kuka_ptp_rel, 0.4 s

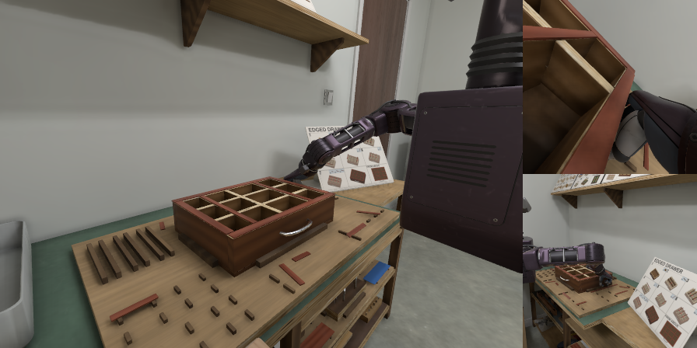R joints 100 31 -117 107 51 -54 82, 532 -47 33, 0 0 -100, 97 23 0, 13, tips 14 22 90, 14 57 92, 5 37 62, -9 33 55, -18 33 50. Torso joints 552. Base. Camera -73 465 322, 82 -52 -25, -54 -84 0

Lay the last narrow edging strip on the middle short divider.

PTP_REL {A1 -2.01, A2 -0.29, A3 -0.12, A4 -0.90, A5 -2.10, A6 0.45, A7 0.73}
GRIP(12.6)
